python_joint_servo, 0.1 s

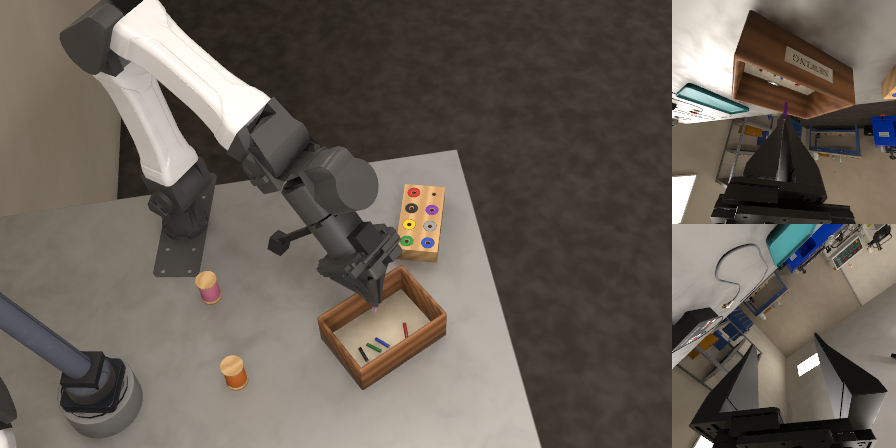R joints -57 -60 167 10 18 2, 270 -328 127, 95 27 -14, -18 87 46, 75. L joints 32 -9 127 20 88 -3, 355 109 87, 54 -38 -75, 59 81 1, 3. Camera 417 -472 1009, -10 60 -79, 100 5 -8
right.servo_j([-1.003, -1.047, 2.912, 0.176, 0.322, 0.040])
right.gripper.move(0.075)
left.servo_j([0.561, -0.150, 2.225, 0.349, 1.532, -0.053])
left.gripper.move(0.003)

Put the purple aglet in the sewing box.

left.servo_j([0.561, -0.115, 2.218, 0.362, 1.526, -0.070])
left.gripper.move(0.000)
